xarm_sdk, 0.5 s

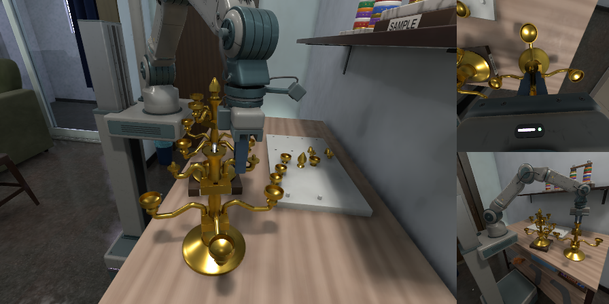R 424 -511 224, -1 0 -100, 23 -97 0, 11. Base. Camera 439 -885 439, -9 89 -45, 99 12 3
arm.set_servo_cartesian([423.7, -510.7, 223.6, -179.9, 0.5, 13.4])
arm.set_gripper_position(85)
base.move(0.0, 0.0, 0.0)

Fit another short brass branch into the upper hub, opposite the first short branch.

arm.set_servo_cartesian([424.3, -511.1, 214.9, -179.7, 2.2, 13.3])
arm.set_gripper_position(0)
